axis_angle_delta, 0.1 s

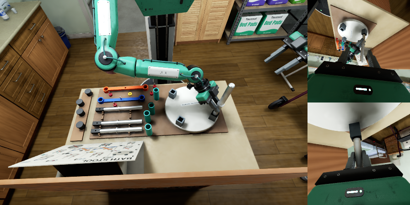R 574 196 141, 49 56 -67, -75 66 0, 22. L 504 388 316, 9 -64 -77, 99 14 0, 56. Base. Camera 916 -107 766, -54 0 -84, 8 100 -5

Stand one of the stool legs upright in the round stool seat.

right position: 0.0 0.0 -1.7; rotation: -0.64 0.75 -0.14 1.1; gripper: 0.0
left position: 0.2 0.1 -0.2; rotation: -0.38 0.92 0.11 0.2
base: 0.0 0.0 0.0
